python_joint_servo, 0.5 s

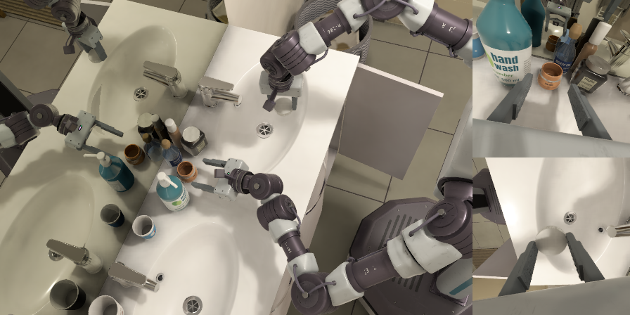R joints 119 -2 -130 74 -58 39 -120, 576 -22 984, -1 -1 -100, 96 28 -1, 53. L joints 44 40 -59 97 6 -54 -116, 723 237 910, 93 5 -37, 6 -100 0, 67. Torso joints 693. Camera 236 623 2223, 28 -32 -90, -89 -45 -12
right.servo_j([2.074, -0.040, -2.264, 1.288, -1.018, 0.677, -2.091])
right.gripper.move(0.053)
left.servo_j([0.776, 0.705, -1.031, 1.691, 0.104, -0.938, -2.030])
left.gripper.move(0.067)
torso.move(0.693)

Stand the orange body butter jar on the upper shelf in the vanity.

right.servo_j([2.072, -0.040, -2.265, 1.289, -1.018, 0.676, -2.088])
right.gripper.move(0.039)
left.servo_j([0.778, 0.686, -1.046, 1.632, 0.125, -0.895, -2.039])
